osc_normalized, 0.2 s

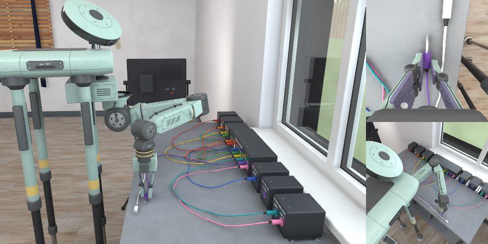R 300 -333 21, 0 0 -100, -97 23 0, 13. Base. Camera 183 -1354 597, 24 93 -29, 97 -25 0

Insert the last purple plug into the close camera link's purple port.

[0.000, 0.000, 0.075, 0.000, 0.000, 0.000, 1.00, 0.000, 0.000, 0.000]
